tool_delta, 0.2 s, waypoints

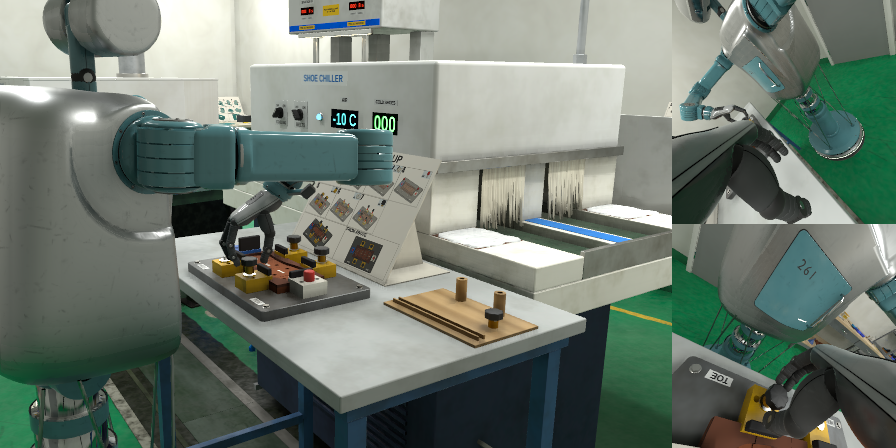R -170 357 1233, 0 100 0, -97 0 -25, 39, tips 15 20 124, 24 74 125, 7 74 125. L -498 290 1590, 0 100 0, -40 0 92, 64, tips 15 -7 124, 21 -87 126, 4 -86 125. Base. Camera 442, 0 23 97, 100 -1 0

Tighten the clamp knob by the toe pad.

R500501501500500438501t500500500m500500500 L500500500500500500501t500500500i500500500m500500500 B500500500
